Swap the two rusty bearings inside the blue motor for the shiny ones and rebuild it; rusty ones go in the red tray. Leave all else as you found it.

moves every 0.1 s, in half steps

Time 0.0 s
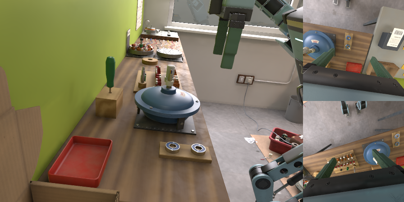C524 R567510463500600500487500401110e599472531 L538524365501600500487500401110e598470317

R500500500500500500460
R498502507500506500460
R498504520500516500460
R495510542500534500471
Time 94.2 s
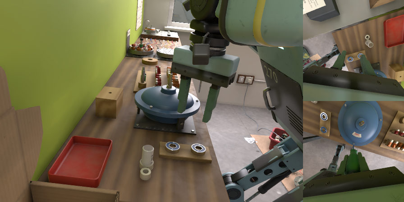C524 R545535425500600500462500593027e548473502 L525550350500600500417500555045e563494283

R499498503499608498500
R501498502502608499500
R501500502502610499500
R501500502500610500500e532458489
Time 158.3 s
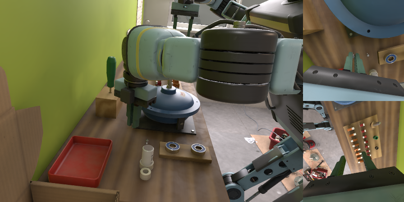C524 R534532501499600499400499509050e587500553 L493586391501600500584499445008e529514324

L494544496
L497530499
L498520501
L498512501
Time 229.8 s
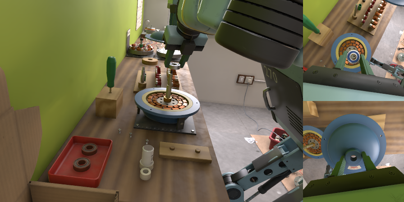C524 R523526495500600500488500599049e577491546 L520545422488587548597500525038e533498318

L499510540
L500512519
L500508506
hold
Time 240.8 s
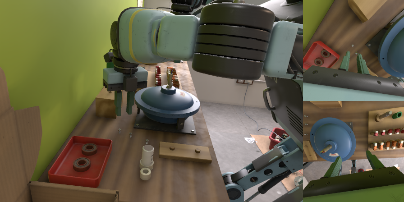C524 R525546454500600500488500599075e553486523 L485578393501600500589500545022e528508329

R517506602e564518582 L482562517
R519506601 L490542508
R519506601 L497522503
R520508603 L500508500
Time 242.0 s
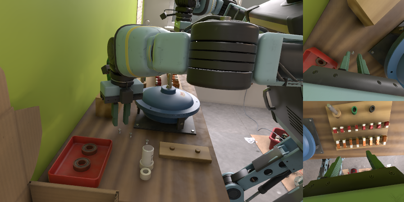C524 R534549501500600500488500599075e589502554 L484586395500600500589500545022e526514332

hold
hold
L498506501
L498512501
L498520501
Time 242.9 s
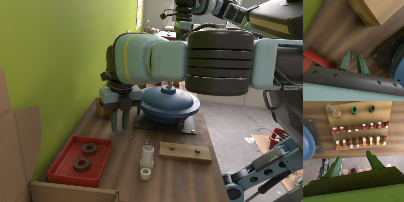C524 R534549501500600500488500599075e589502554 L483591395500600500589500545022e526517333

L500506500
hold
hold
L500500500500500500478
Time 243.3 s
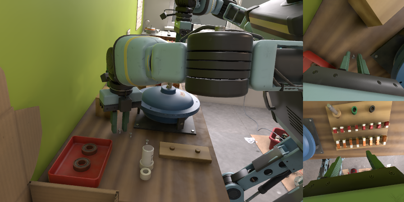C524 R534549501500600500488500599075e589502554 L483592395500600500590500545022e526517333

hold
hold
hold
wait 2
L500496500
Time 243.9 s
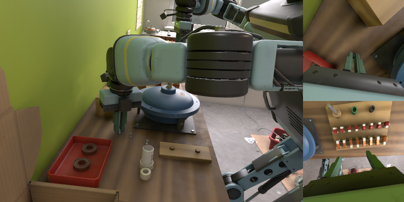C524 R534549501500600500488500599075e589502554 L483592395500600500590500545008e526517333

L500490500
L501474504
L504456507
L506432513
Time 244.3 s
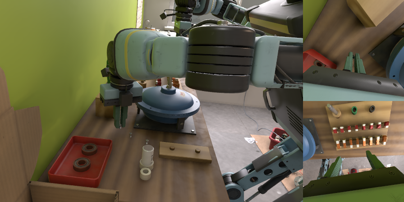C524 R534549501500600500488500599075e589502554 L484587396500600500589500545008e526514333

L508412518
L511402526
L515404533
L522424545e500454532
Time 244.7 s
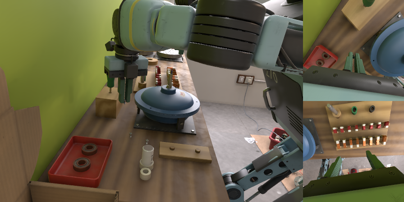C524 R534549501500600500488500599075e589502554 L486567401500600500589500545008e526505335

L527444563
L534470581
L541490596
L542498600
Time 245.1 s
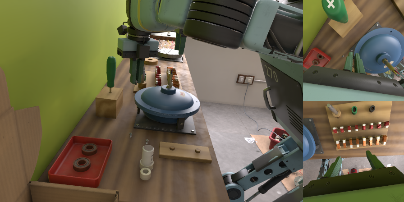C524 R534549501500600500488500599075e589501554 L492559415500600500589500545008e526500347

L543500602
L545502603
L543504597
L536516583
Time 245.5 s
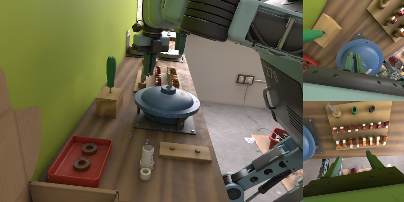C524 R534549501500600500488500599075e589501554 L503559439500600500589500545008e527500366

L529528566
L516536541
L507536521
L503526508
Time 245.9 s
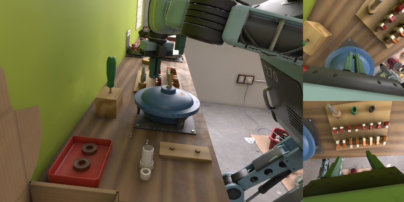C524 R534549501500600500488500599075e589501554 L507566449500600500589500545008e529504375

L501514502
hold
hold
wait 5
L500502500
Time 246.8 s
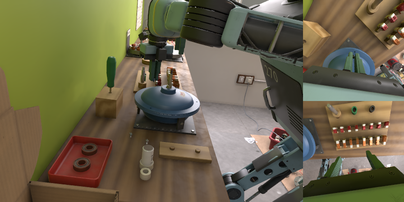C524 R534549501500600500488500599075e589501554 L507568449500600500589500545008e529505375

L503504501
L503510503
L504514505
L503520503
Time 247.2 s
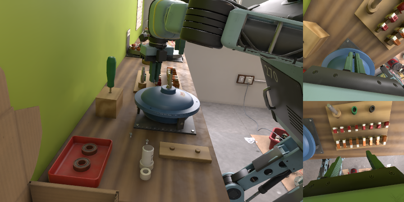C524 R534549501500600500488500599075e589501554 L507569450500600500589500545008e529506376

L503522501
L502520499
L500516500
L500510500
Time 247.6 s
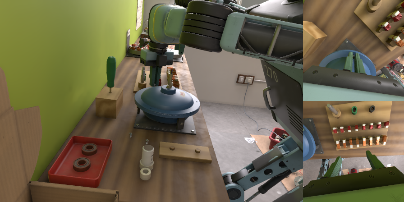C524 R534549501500600500488500599075e589501554 L508574450500600500589500545008e529509376

L500506500
hold
hold
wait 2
L500502500
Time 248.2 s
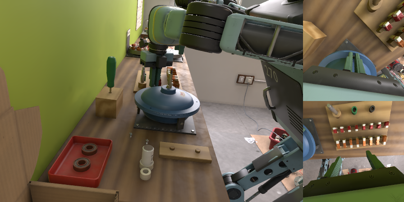C524 R534549501500600500488500599075e589501554 L508575450500600500589500545008e529509376

L500504500
L500504500
L500504500
hold
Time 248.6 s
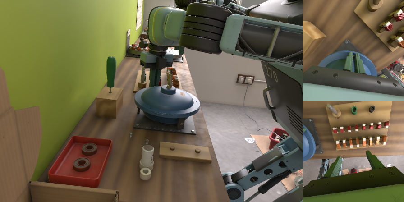C524 R534549501500600500488500599075e589501554 L508575450500600500589500545008e529509376

hold
L500500500500500500514
hold
hold
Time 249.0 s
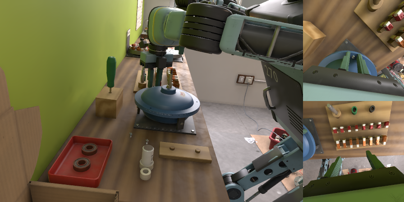C524 R534549501500600500488500599075e589501554 L508575450500600500590500545022e529510376

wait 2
L498496501
L500488500
L500468500
L499450496e502468493
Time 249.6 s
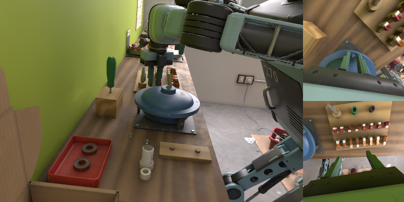C524 R534549501500600500488500599075e589501554 L508574450500600500590500545022e529508376

L496438482500508500500e499460484
L493440467500520500500e495466466
L487454441500536500500e490476440
L480474416500548500500e487484418
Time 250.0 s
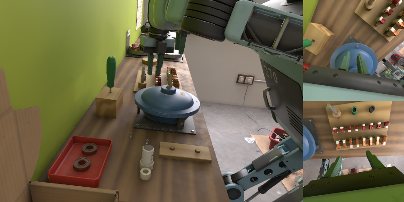C524 R534549502500600500488500599075e589502554 L506560443500600500595500531022e528501368

L475490401500556500500
L472496393500562500500
L471500389498564501500
L474502391498564501500
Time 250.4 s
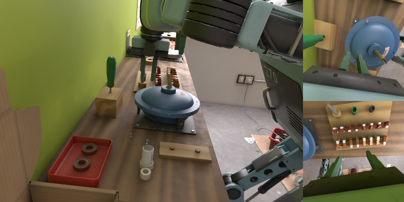C524 R534549501500600500488500599075e589502554 L500559420500600501599500487022e526501347

L475508394498560501500
L476518403498554501500
L479542420499540498500
L483564436499526498500
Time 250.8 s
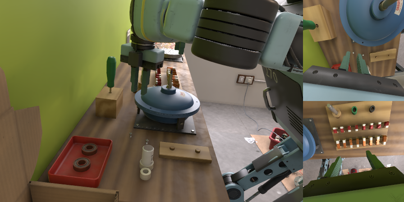C524 R534549501500600500488500599075e589502554 L495563399500600501587500450022e528505329

L487582454498514501500e506534468
L491588467
L495578479500500500500
L497560486
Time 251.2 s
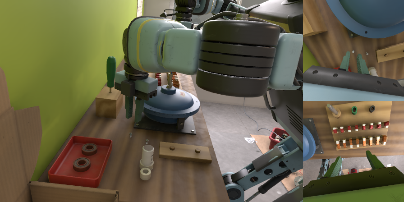C524 R534549501500600500488500599075e589501554 L493581392500600500583500445022e529513324

L496534493
L499516498
hold
hold
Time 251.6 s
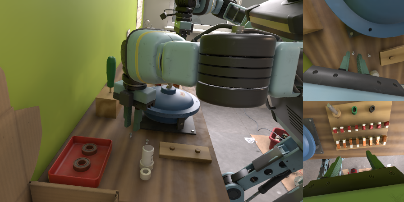C524 R534549501500600500488500599075e589501554 L493586391500600500584500445022e529516324

hold
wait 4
L498506501
L499512503
L501518502
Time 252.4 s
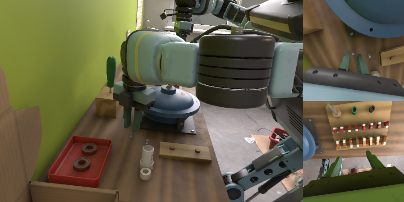C524 R534549501500600500488500599075e589501554 L493587391500600500584500445022e529516324

L500520500
L500520500
L500516500
L500510500
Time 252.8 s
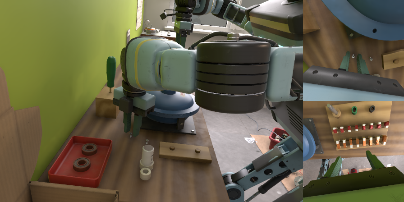C524 R534549501500600500488500599075e589501554 L493591391500600500584500445022e529518325

L500506500
hold
hold
L500500500500500500478
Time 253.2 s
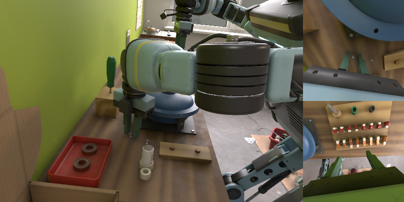C524 R534549501500600500488500599075e589501554 L493592391500600500584500445022e529519325

hold
hold
hold
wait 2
L500498500
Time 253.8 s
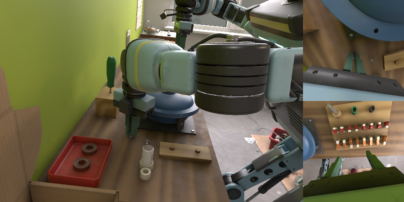C524 R534549501500600500488500599075e589501554 L493592391500600500584500445008e529519325

L500492500
L503478501
L506462504
L511440507
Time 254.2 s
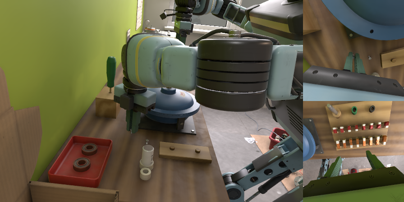C524 R534549501500600500488500599075e589501554 L493588391500600500584500445008e529517324

L516424509
L519410513e502450499
L524406515500504500500e503444503
L535416522500512500500
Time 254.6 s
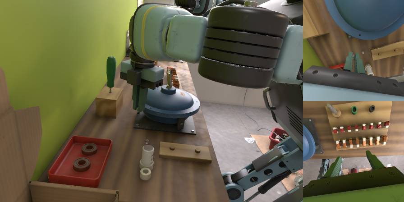C524 R534549501500600500488500599075e589501554 L497569394500600500583500444008e529507324

L546434531500520500500
L562464540497534499500
L574482549499544498500
L582494555500552500500
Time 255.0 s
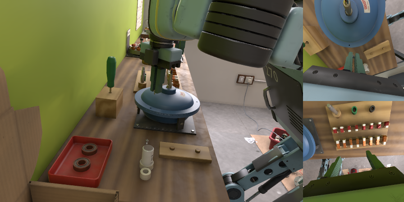C524 R534549501500600500488500599075e589501554 L508559401500600500571500430008e529502327

L587498557500556500500
L587500559500556500500
Re499500498 L587502559500556500500e491494554
L585504558500556500500e492490558
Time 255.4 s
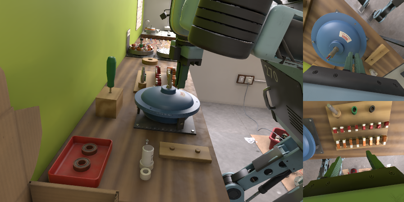C524 R534549501500600500488500599075e589501554 L526559413500600500537500407008e527501337

L582506555499554498500e492500564
L568514547499544498500e494506557
L555528536500534500500
L533534523500522500500
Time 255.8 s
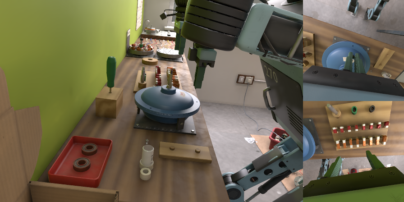C524 R534549501500600500488500599075e590501554 L542561424500600500502500400008e526501350

L516534511502510499500
L505524503
L502512499500500500500
hold
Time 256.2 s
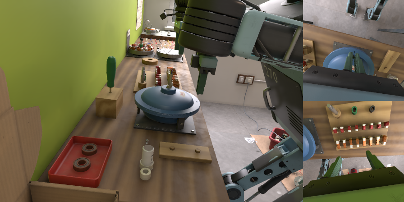C524 R534549501500600500488500599075e590501554 L546567426500600500495500400008e525505351

hold
hold
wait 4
L499502498
L499506498
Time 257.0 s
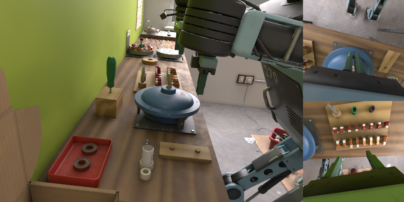C524 R534549501500600500488500599075e590501554 L546568426500600500495500400008e525505351

L499510496
L501514496
L501520496
L499522498
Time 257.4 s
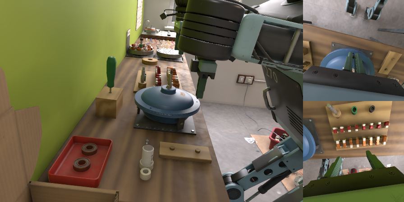C524 R534549501500600500488500599075e590501554 L546571425500600500495500400008e525506351

L500520500
L500516500
L498510501
L500506500
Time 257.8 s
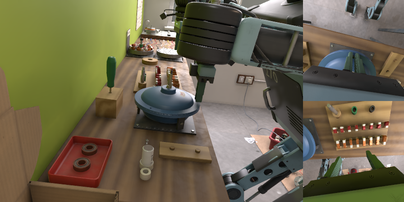C524 R534549501500600500488500599075e590501554 L546574425500600500495500400008e525508351

hold
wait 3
L500502500
L498504501
L500504500
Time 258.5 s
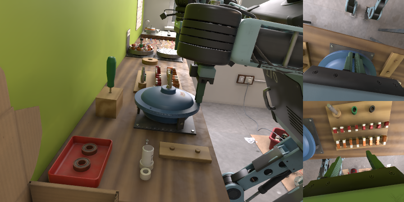C524 R534549501500600500488500599075e590501554 L546575425500600500495500400008e525509351

L500504500
hold
hold
L498502501
hold
hold
L497502499
hold
L499502498
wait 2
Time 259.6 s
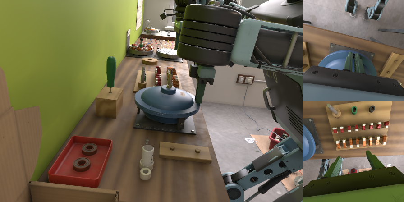C524 R534549501500600500488500599075e590501554 L546575425500600500495500400008e525509351

L500502500
hold
hold
L501502502
hold
L499502503
hold
hold
L498502501
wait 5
L496502501
L496502499
L497502499
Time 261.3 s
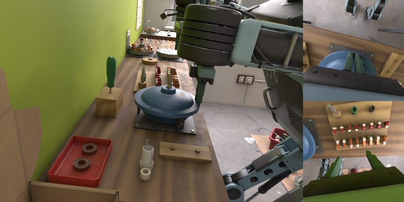C524 R534549501500600500488500599075e590501554 L546575425500600500494500400008e525509351

hold
L499502498
hold
L501502497
L502502499
hold
L503502501
L501502502
hold
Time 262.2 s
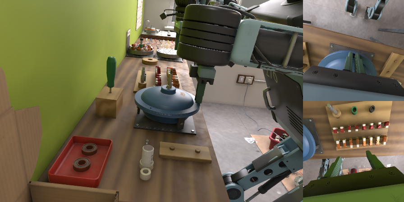C524 R534549501500600500488500599075e590501554 L546575425500600500495500400008e525509351

L499502503
hold
hold
L498502501
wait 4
L500500500
hold
hold
L500500500500500500514
hold
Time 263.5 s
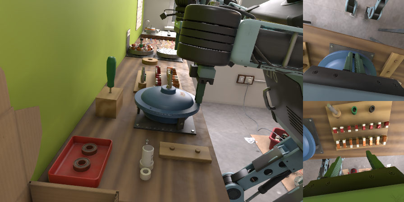C524 R534549501500600500488500599075e590501554 L546575425500600500495500400015e525509351

hold
hold
L500498500
L500494500
L500488500
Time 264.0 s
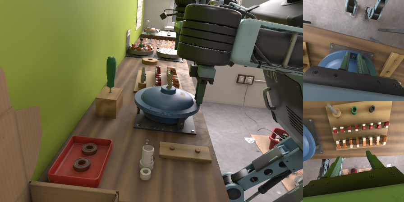C524 R534549501500600500488500599075e590501554 L546575425500600500495500400022e525509351

L500470500
L499452498500498500500
L490440491500486500500
L480442479500468500500e505462471
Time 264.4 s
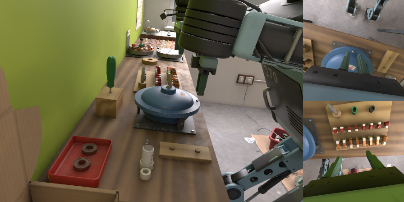C524 R534549501500600500488500599075e590501554 L545565424500600500499500400022e525504349

L465458465500442500500e508466455
L452474453500420500500e509478444
Re500504500 L443488443501404497500e509488432
L437498439502396499500e513494432
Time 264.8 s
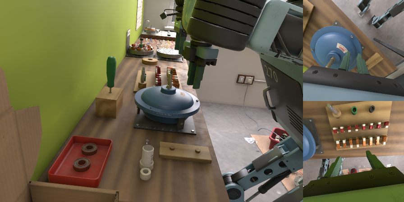C524 R534549501500600500488500599075e590501554 L535559415500600500551500414022e527499338

L437502437500396500500e515496438
L437498439500396500500e517492444
L437500439499394498500e518494446
L437500437500394500500e519494449
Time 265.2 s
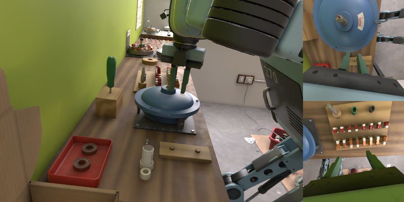C524 R534549501500600500488500599075e590501554 L522559402500600500597500476022e531498325

L440510440500402500500
L444520445500414500500
L453542455500436500500
L462566462500460500500
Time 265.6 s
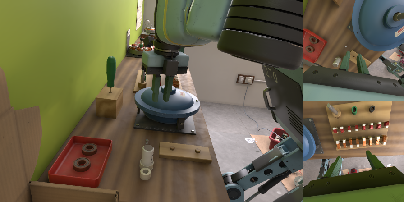C524 R534549501500600500488500599075e589501554 L510564390500600500593500538022e533500316

L470582472500482500500
L476588479e497542492
L485574486e497532499
L490554491e498522501
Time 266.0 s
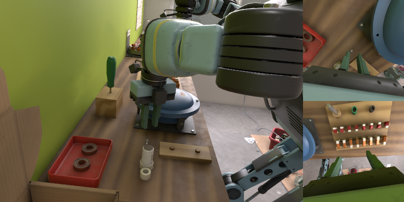C524 R534549501500600500488500599075e590501554 L505580385501600500589499545022e533509315

L494532496
L499518498
hold
hold
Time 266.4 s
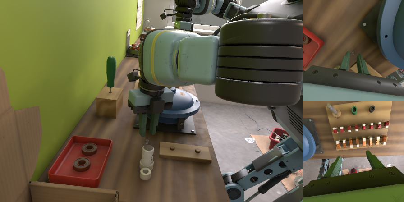C524 R534549501500600500488500599075e590501554 L504586384500600500589500545022e533511315

hold
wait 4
L500506500
L500512500
L500518500
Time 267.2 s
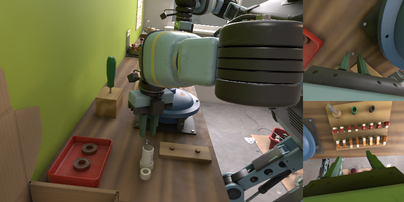C524 R534549501500600500488500599075e590501554 L504586384500600500590500545022e532512315

L499522498
L499520498
L500516500
L500510500
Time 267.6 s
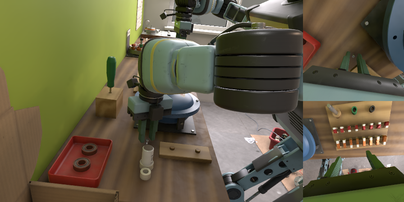C524 R534549501500600500488500599075e590501554 L504591384500600500589500545022e532514315

L500506500
hold
hold
L501500502500500500478
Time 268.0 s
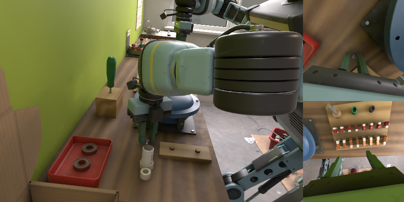C524 R534549501500600500488500599075e590501554 L504592384500600500589500545022e532514315

hold
L500500500
hold
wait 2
L500498500
